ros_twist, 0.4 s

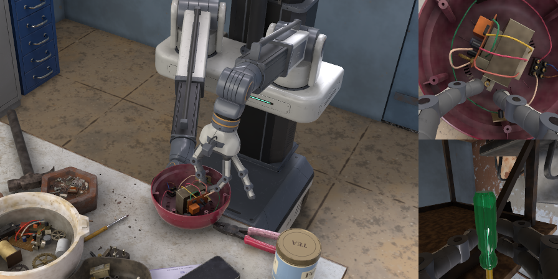R 712 226 647, 72 69 -1, -69 72 1, 15, tips 0 -17 145, 12 15 146, -12 15 146. L 720 237 835, 22 -7 -97, -3 -100 7, 54, tips 0 14 145, 12 -13 146, -12 -102 129. Camera 1684 701 1753, -72 -35 -60, -48 88 6

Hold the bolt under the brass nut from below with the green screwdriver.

right_twist: {linear: {x: 0.011, y: 0.007, z: 0.009}, angular: {x: 0.00, y: -0.03, z: -0.09}}
right_gripper: {position: 0.000}
right_thumb: {thumb_x: 0.000, thumb_y: 0.000, thumb_z: 0.000}
right_index: {index_x: 0.000, index_y: 0.000, index_z: 0.000}
right_middle: {middle_x: 0.000, middle_y: 0.000, middle_z: 0.000}
left_twist: {linear: {x: 0.000, y: -0.003, z: -0.027}, angular: {x: 0.01, y: 0.04, z: 0.04}}
left_gripper: {position: 0.055}
left_thumb: {thumb_x: 0.000, thumb_y: 0.000, thumb_z: 0.000}
left_index: {index_x: 0.000, index_y: 0.000, index_z: 0.000}
left_middle: {middle_x: 0.000, middle_y: 0.000, middle_z: 0.000}
